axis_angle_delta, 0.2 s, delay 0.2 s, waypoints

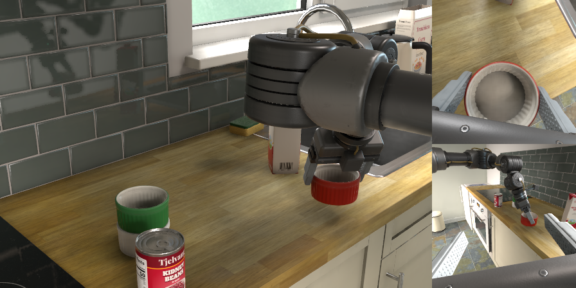R 454 -94 255, 2 100 -7, 97 0 26, 110. L 614 310 79, 51 -6 -86, -13 -99 0, 89. Camera -231 764 508, 90 -24 -36, -26 -97 0

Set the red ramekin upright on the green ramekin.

right position: 0.0 0.0 0.0
left position: 0.0 0.8 1.0; rotation: -0.46 -0.84 0.27 0.1; gripper: 8.0
